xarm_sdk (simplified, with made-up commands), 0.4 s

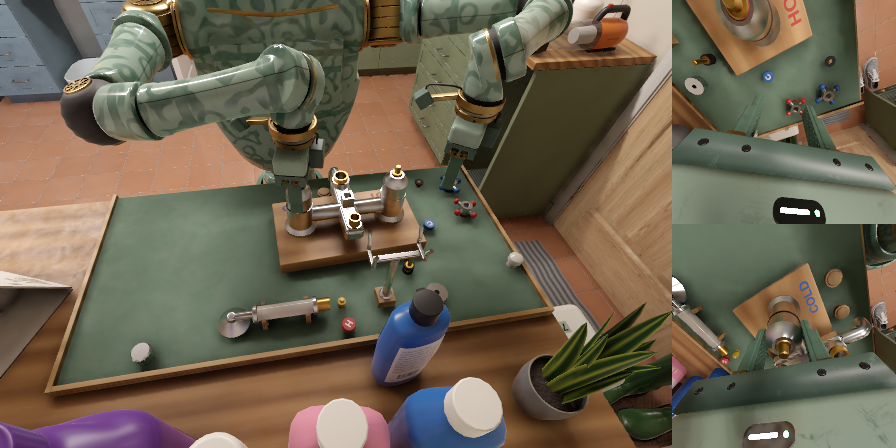R 461 3 1012, 0 1 -100, -97 24 0, 45. L 458 288 1032, 0 0 -100, -81 59 0, 54. Base. Camera 892 -19 1440, -63 13 -76, 17 98 3
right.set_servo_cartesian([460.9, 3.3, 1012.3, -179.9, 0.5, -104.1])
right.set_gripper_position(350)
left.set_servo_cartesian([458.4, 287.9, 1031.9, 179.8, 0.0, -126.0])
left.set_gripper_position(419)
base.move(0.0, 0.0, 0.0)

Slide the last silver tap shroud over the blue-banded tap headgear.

right.set_servo_cartesian([460.1, 3.6, 1008.4, -179.8, 0.5, -104.1])
right.set_gripper_position(427)
left.set_servo_cartesian([458.4, 287.7, 1031.8, 179.8, 0.0, -126.0])
base.move(0.1, 0.0, 0.0)
